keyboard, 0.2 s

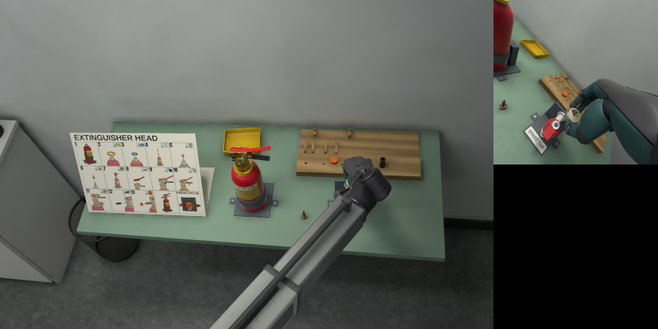R 96 1376 809, -4 100 9, -15 -9 98, 24, tips 15 28 122, 23 67 122, 6 67 123, -8 28 65, -17 31 57. Base. Camera 1557, -13 83 54, 99 15 0

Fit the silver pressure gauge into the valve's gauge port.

> a48 r12 s10 i11 q7 j4 x14
